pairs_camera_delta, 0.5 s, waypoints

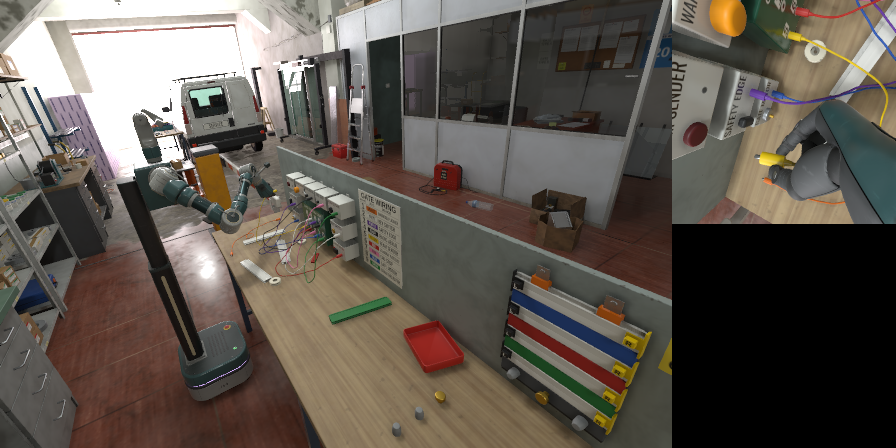R -366 -188 1896, 16 5 99, 51 85 -13, 2, tips 15 35 124, 16 60 125, 7 45 62, -10 43 56, -22 42 51. Base. Camera 1763, -11 -89 -44

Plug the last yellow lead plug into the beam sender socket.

position x=+70 y=-18 z=-26 rotation rx=+5.3 ry=+3.0 rz=+9.6 grip=-2 thumb thumb_x=+1 thumb_y=+6 thumb_z=-2 index index_x=+1 index_y=-6 index_z=-2 middle middle_x=+0 middle_y=+0 middle_z=+2 ring ring_x=+0 ring_y=-1 ring_z=+1 little little_x=+0 little_y=+0 little_z=+1
